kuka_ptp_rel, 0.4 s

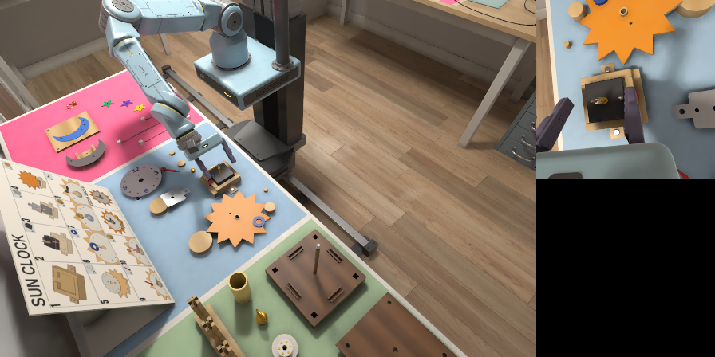R joints -3 67 64 95 122 -22 3, 489 490 854, 2 71 -70, 100 -3 -1, 72. Torso joints 462. Base. Camera 693 1044 1525, -36 -50 -79, -76 65 -6

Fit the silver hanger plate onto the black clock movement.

PTP_REL {A1 0.63, A2 -0.60, A3 1.85, A4 -0.42, A5 1.95, A6 -2.26, A7 -0.41}
